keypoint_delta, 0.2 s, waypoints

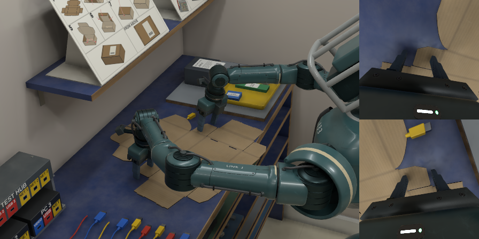R 56 1015 1633, -20 97 12, 70 6 71, 61. L -156 1013 1374, -13 98 17, 58 -7 81, 60. Base. Camera 1851, -2 52 85, 100 4 0

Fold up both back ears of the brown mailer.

R493504492503500501496500495 L501507503 B500500500
